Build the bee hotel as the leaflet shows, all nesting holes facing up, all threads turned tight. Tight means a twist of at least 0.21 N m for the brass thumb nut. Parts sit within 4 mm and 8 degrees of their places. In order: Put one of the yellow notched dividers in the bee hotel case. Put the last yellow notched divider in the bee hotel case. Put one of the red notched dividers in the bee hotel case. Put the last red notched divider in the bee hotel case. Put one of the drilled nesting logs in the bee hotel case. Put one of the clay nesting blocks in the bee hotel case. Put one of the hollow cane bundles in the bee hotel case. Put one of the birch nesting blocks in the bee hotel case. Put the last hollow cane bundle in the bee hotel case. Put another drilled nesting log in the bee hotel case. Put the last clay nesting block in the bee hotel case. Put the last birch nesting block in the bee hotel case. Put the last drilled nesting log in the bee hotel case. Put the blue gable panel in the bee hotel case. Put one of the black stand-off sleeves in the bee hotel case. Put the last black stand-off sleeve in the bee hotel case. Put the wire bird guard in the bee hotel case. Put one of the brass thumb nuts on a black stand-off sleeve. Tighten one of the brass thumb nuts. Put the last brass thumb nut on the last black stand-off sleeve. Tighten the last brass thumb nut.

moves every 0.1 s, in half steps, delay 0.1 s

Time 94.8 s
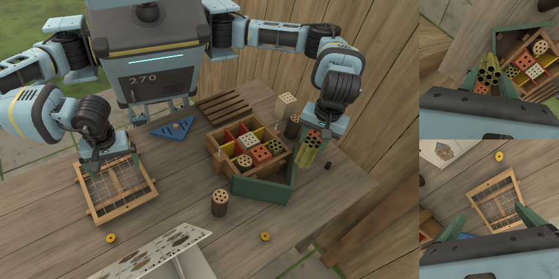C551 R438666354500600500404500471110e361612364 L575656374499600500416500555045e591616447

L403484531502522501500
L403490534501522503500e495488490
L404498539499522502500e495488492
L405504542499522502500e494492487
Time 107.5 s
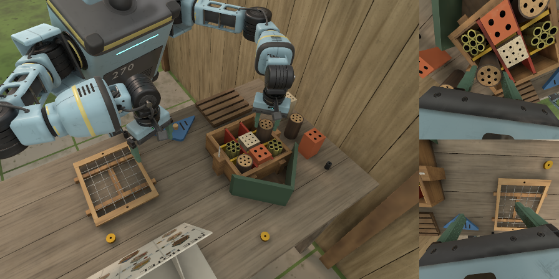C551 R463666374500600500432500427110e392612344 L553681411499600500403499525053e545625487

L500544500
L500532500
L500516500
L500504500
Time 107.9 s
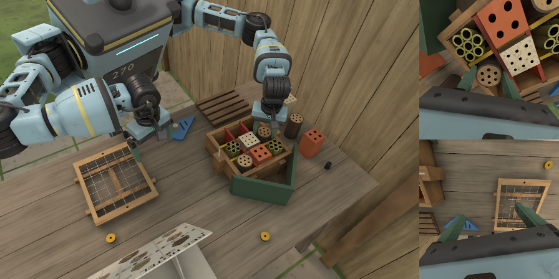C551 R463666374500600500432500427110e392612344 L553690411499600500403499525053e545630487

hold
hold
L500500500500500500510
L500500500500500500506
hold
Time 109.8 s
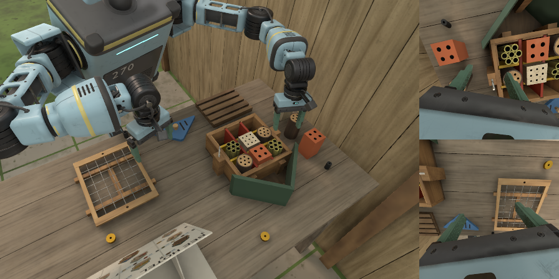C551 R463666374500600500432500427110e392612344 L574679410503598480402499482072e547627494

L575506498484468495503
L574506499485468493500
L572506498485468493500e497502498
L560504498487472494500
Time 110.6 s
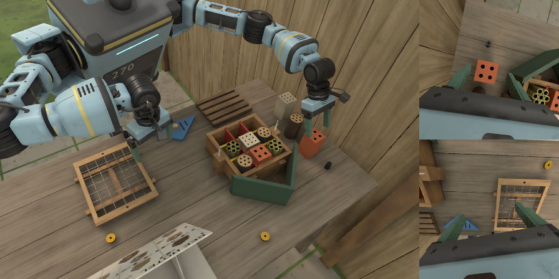C551 R463666374500600500432500427110e392612344 L600682410520592467417499445078e547630492

hold
hold
hold
L501520503502502501500
L502542504
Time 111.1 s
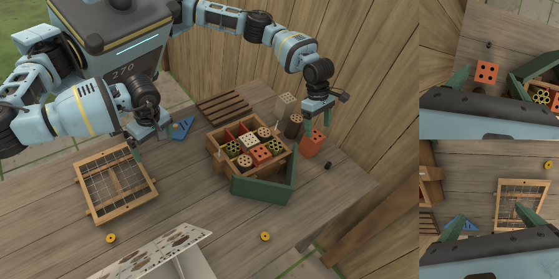C551 R463666374500600500432500427110e392612344 L600682410521592467417499444081e547630493

L503550502500502500500
L502542501
L500524500
hold
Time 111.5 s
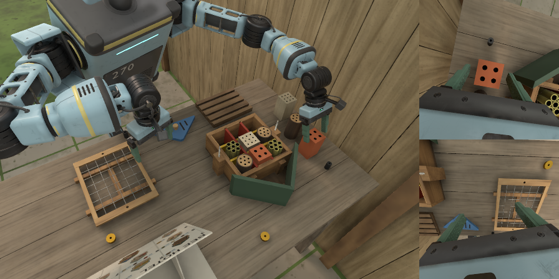C551 R463666374500600500432500427110e392612344 L601691410520592467416499445081e547635492

hold
L500500500500500500465
hold
hold
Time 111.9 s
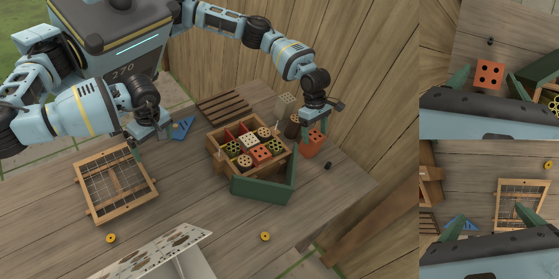C551 R463666374500600500432500427110e392612344 L601692410521592467416499445074e546635492

hold
hold
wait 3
L499472502
L496440502
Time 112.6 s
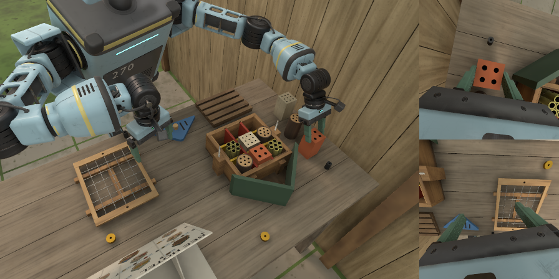C551 R463666374500600500432500427110e392612344 L601692410521592467416499445055e546635492

L493408503e508452514
L488398511e509448520
L478394519e510450532
L467404529500502500500e511456547
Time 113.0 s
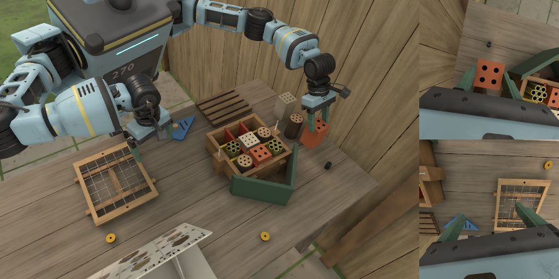C551 R463665374500600500432500427110e392612344 L599675411520592467416499445055e548627495

L454420542e512464564
L441436553e510474577
L427452556497502501500e508484585
L416466554e504490580
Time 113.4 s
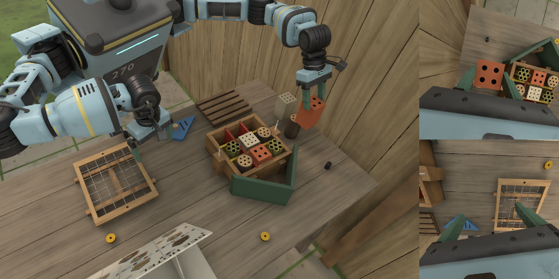C551 R463666374500600500432500427110e392612344 L590658420520592467416500446055e550619508

L408478541500502500500e500492559
L401482522e498490537
L396490500
L395498486499502502500
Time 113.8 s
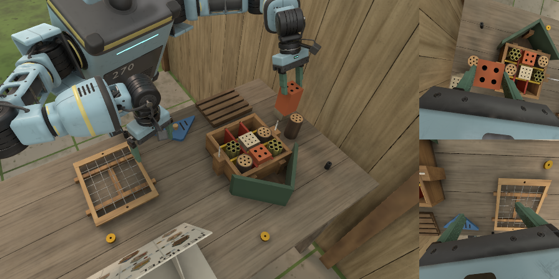C551 R463665374500600500432500427110e392612344 L570652429520592466415500447055e551617522

L400518479
L413532481
L440542486500502500500
L469542492e502512494
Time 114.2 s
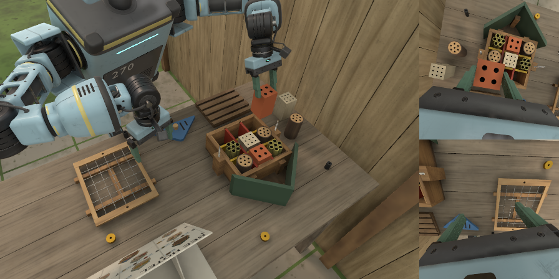C551 R463666374500600500432500427110e392612344 L549655425520592466415499448055e551618519

L489528498e501508498
hold
hold
hold
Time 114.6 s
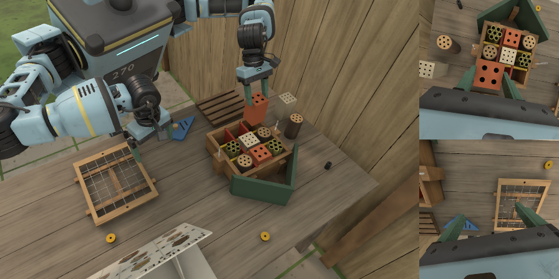C551 R463666374500600500432500427110e392612344 L545662424519592466414499448055e551620517

L500518500
L501536498502502501500
L500536500
L500528500
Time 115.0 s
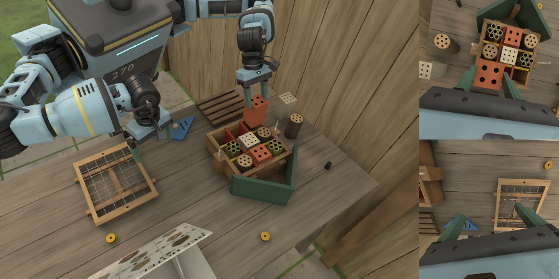C551 R463666374500600500432500427110e392612344 L545666424519592466414499449055e551622517

L499528502
L499534502e500510507
L500542500e501514503
L500548500e501520503
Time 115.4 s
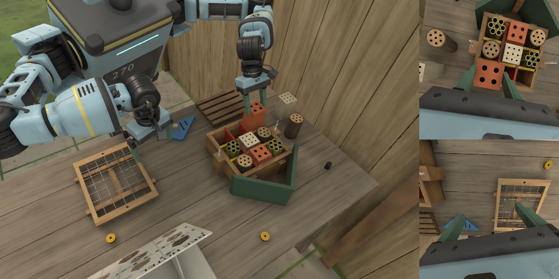C551 R463666374500600500432500427110e392612344 L545672424519592467414499449055e551625518

L499554502e500524500
L500544500e499520502
L499542502499500502500e499520502
L500528500e500510500
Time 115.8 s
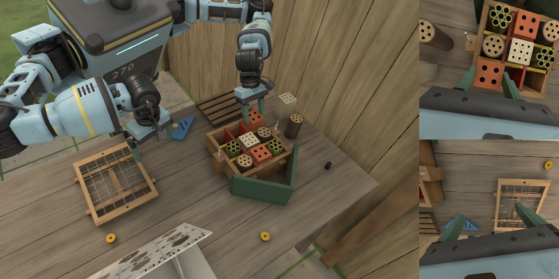C551 R463666374500600500432500427110e392612344 L545684424519592467414499449055e551630518

L500514500e500506500
hold
hold
hold
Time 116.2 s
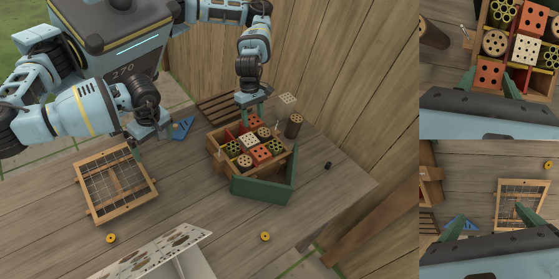C551 R463665374500600500432500427110e392612344 L545689424518592466414498449055e551631518

L499500502500500500510
L499500502500500500508
hold
L500500500
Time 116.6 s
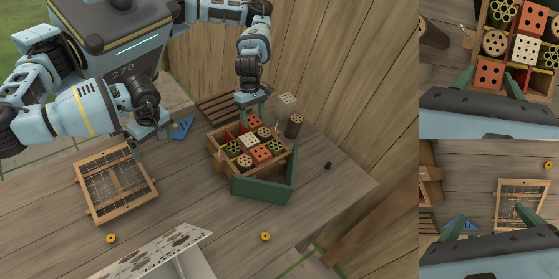C551 R463666374500600500432500427110e392612344 L545689424518592466414498449065e551632518

hold
hold
hold
hold
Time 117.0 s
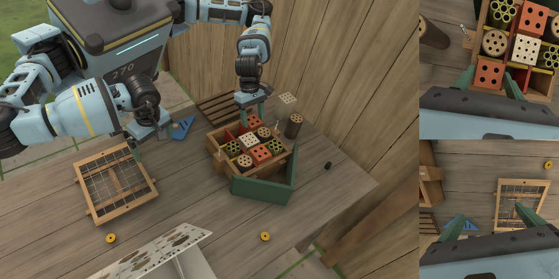C551 R463666374500600500432500427110e392612344 L545689424518592466414498449063e551632518

hold
L500474500
L504448505502500501504
L524446525510500504500
L551462551518500509506
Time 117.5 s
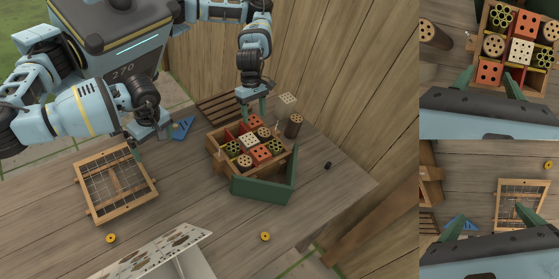C551 R463666374500600500432500427110e392612344 L546681425518593467414499449067e551629518

L569484567520500513500e498482537
L579500573522500514504e498488534
L582510576521500511500e497496531
L582512576520500510503e497500527
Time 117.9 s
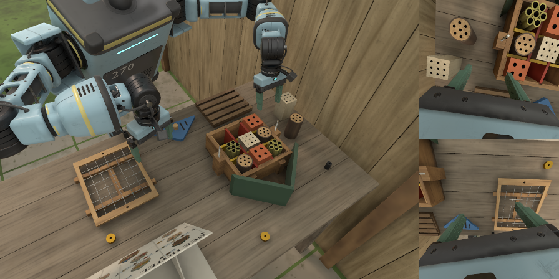C551 R463666374500600500432500427110e392612344 L559678438510598480414498449074e551625525

L581512577520500510500e498500518
L577510572520500510500e499500509
L564508559515500510500e500500500
L546506543512500507500
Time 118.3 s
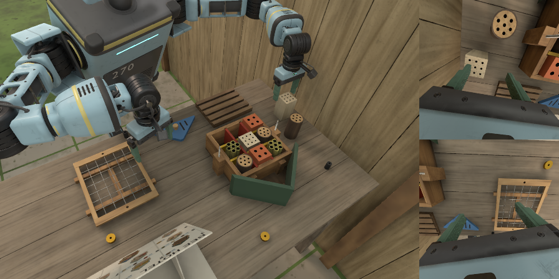C551 R463666374500600500432500427110e392612344 L579681456501600496414499449077e550625530

L524502522
L507502507503500499503
hold
hold
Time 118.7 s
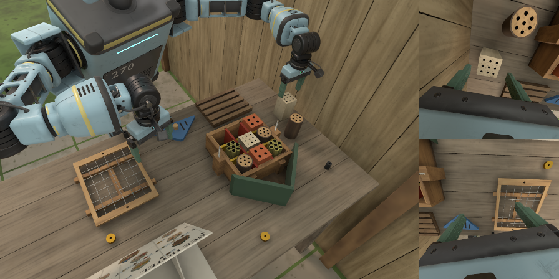C551 R463666374500600500432500427110e392612344 L583682460498600500414499449080e550626529

hold
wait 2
L500522500
L500544500498502499500
L499550502
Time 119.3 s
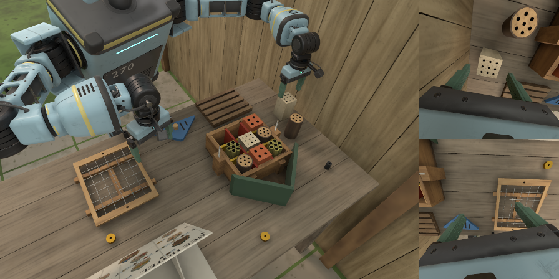C551 R463666374500600500432500427110e392612344 L583683460499600500414499449080e550626529

L500542500
L500526500
hold
hold
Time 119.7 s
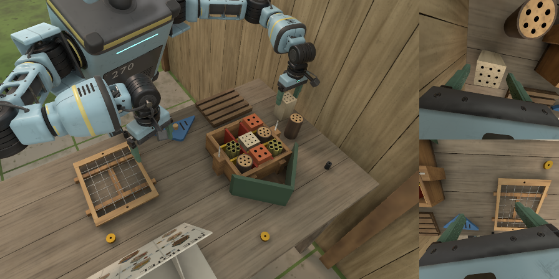C551 R463666374500600500432500427110e392612344 L583692460499600499413499450080e550630529

L500500500500500500466
hold
hold
hold
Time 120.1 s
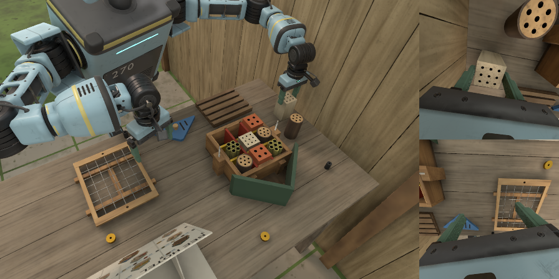C551 R463666374500600500432500427110e392612344 L583692461499600499413499450054e550630530

hold
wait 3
L494474498
L484446495
L461430487e501468503
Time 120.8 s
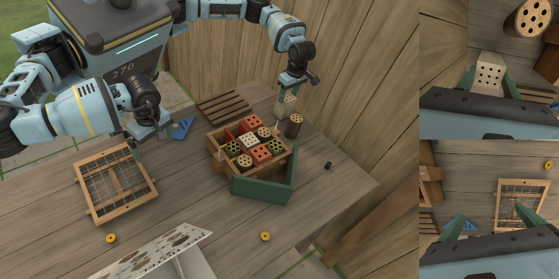C551 R463666374500600500432500427110e392612344 L583689460499600499413499450055e550629530

L437430479
L423436475
L418442472500498500500
L417446471
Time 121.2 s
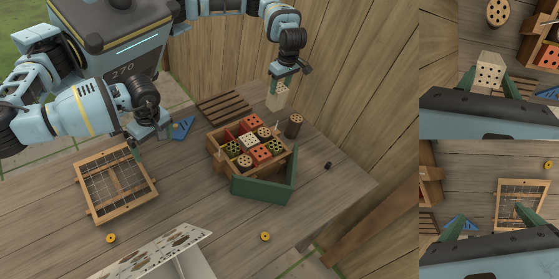C551 R463666374500600500432500427110e392612344 L569674456500600499413499450055e550623531

L414448467
L416454461e502474463
L417458455e501470453
L420464447
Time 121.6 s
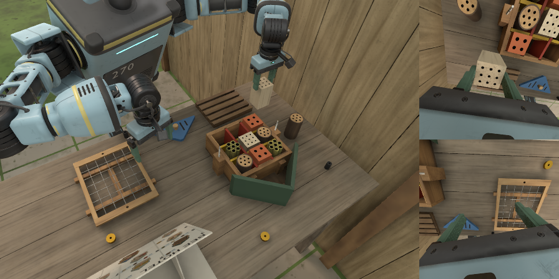C551 R463666374500600500432500427110e392612344 L552665449499600499414499449055e551619525

L422470439
L428476431
L434484425
L437494420500498500500e483482411
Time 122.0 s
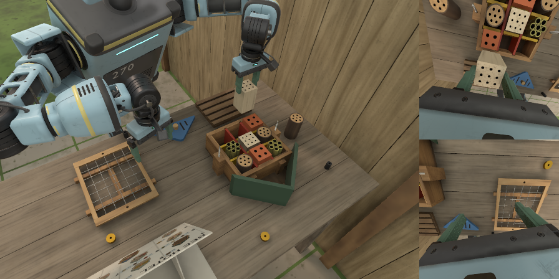C551 R463666374500600500432500427110e392612344 L533658434499600500414499449055e550614511

L442500416
L446504414
L450510419
L460520439
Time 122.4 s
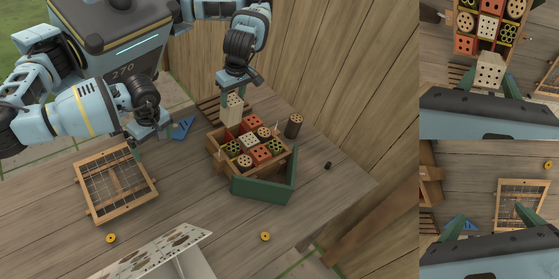C551 R463666374500600500432500427110e392612344 L522658418499600500414499449055e545612490

L474526462
L489516484
hold
hold
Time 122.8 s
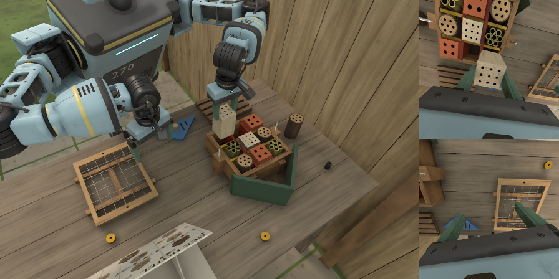C551 R463666374500600500432500427110e392612344 L516662408499600500414499449055e541614481

hold
L501518498e502504504
L501538498499500502500e503514502
L503540499
L502530501
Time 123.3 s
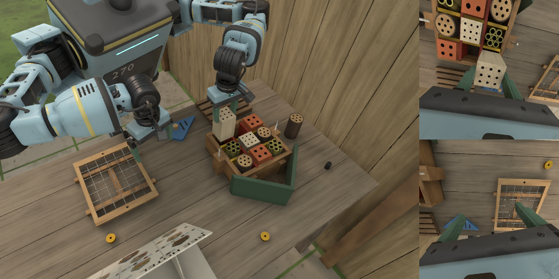C551 R463666374500600500432500427110e392612344 L516666408498600500414498449055e541616481

L500530500
L500534500
L500544500
L500550500
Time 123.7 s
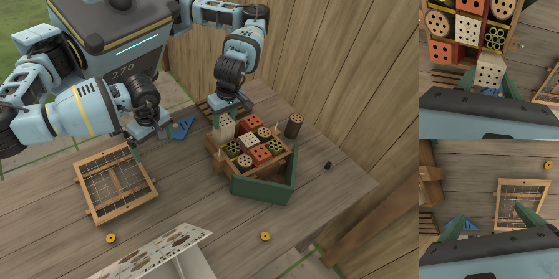C551 R463666374500600500432500427110e392612344 L516674408498600499414498449055e542620481

L500552500
L500552500e499522497
L500542500e499516497
L500530500e500512500
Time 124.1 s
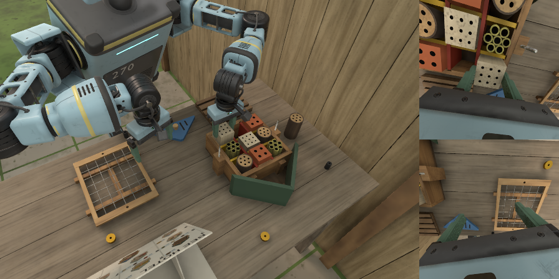C551 R463666374500600500432500427110e392612344 L516685408498600500414498448055e542626481

L499516502
L500502500
hold
hold
L500500500500500500510
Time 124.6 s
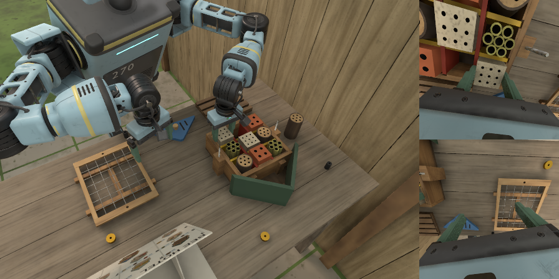C551 R463666374500600500432500427110e392612344 L516690408498600499414498448055e542627481

L500500500500500500508
hold
hold
hold
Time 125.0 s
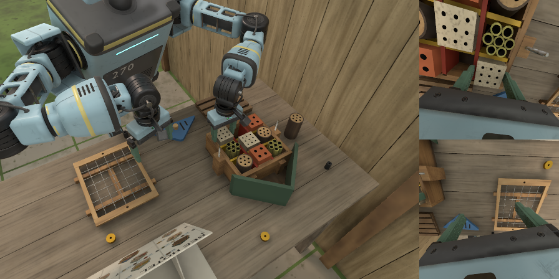C551 R463666374500600500432500427110e392612344 L516690408498600499414498448063e542627481

hold
L500476500
L502452504
L520444517500502500503
L538452533502502501505
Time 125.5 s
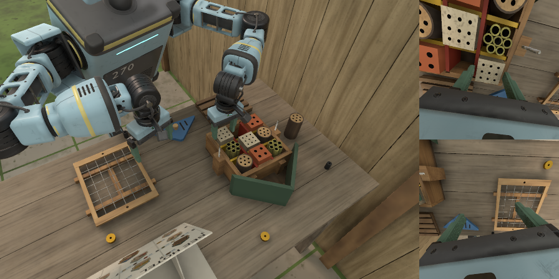C551 R463666374500600500432500427110e392612344 L516684408498600499414498448063e542625481

L558468551502502501500
L570484561e525488570
L579496562500502500500
L582500557500502500504
